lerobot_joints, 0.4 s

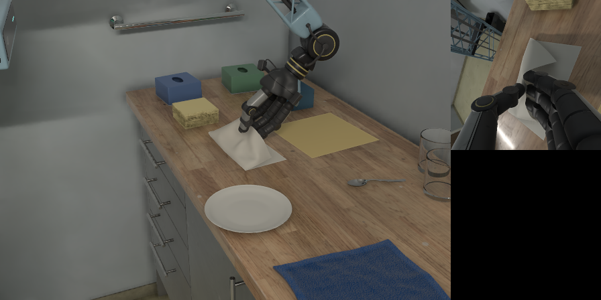R joints -4 74 -9 66 14 79 -31, 709 16 65, -62 10 -78, 74 41 -53, 0, tips 0 -14 177, 30 2 178, 0 8 180, -30 4 178. Torso joints 776. Camera 293 -1194 638, 25 86 -45, 96 -29 -2
{"j1.pos": -3.9, "j2.pos": 74.0, "j3.pos": -8.7, "j4.pos": 66.3, "j5.pos": 13.6, "j6.pos": 79.5, "j7.pos": -30.9, "grip.pos": 0, "thumb_x.pos": 0.0, "thumb_y.pos": -13.6, "thumb_z.pos": 177.0, "index_x.pos": 30.3, "index_y.pos": 2.3, "index_z.pos": 178.3, "middle_x.pos": 0.0, "middle_y.pos": 8.3, "middle_z.pos": 180.5, "ring_x.pos": -30.3, "ring_y.pos": 4.3, "ring_z.pos": 178.2, "t1.pos": 776.3}

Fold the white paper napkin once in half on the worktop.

{"j1.pos": -7.3, "j2.pos": 76.7, "j3.pos": -12.3, "j4.pos": 60.8, "j5.pos": 13.6, "j6.pos": 79.6, "j7.pos": -19.8, "grip.pos": 0, "thumb_x.pos": 0.0, "thumb_y.pos": -9.2, "thumb_z.pos": 175.4, "index_x.pos": 30.3, "index_y.pos": 2.3, "index_z.pos": 178.3, "middle_x.pos": 0.0, "middle_y.pos": 1.9, "middle_z.pos": 178.1, "ring_x.pos": -30.3, "ring_y.pos": 4.2, "ring_z.pos": 178.3, "t1.pos": 776.2}
